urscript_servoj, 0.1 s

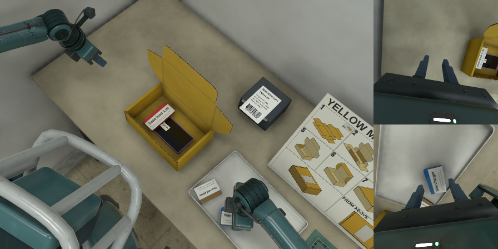R joints 71 71 -84 133 -102 86 -49, 318 -260 53, -1 0 -100, -93 -36 1, 62. L joints 115 60 -121 97 100 -60 15, 529 308 140, 30 -18 -94, -32 -94 8, 34. Torso joints 398. Base. Camera 63 -200 1072, 39 17 -91, 46 -89 3
servoj([1.2451, 1.2380, -1.4615, 2.3251, -1.7745, 1.5074, -0.8476]) # right
rq_move(112) # right
servoj([1.9993, 1.0511, -2.1043, 1.6976, 1.7482, -1.0400, 0.2646]) # left
rq_move(177) # left
set_torso([0.398])
set_base([0.000, 0.000, 0.0000])

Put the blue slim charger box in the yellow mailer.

servoj([1.1878, 1.2276, -1.4947, 2.3052, -1.8497, 1.4519, -0.8465]) # right
set_base([0.000, 0.000, -0.0002])
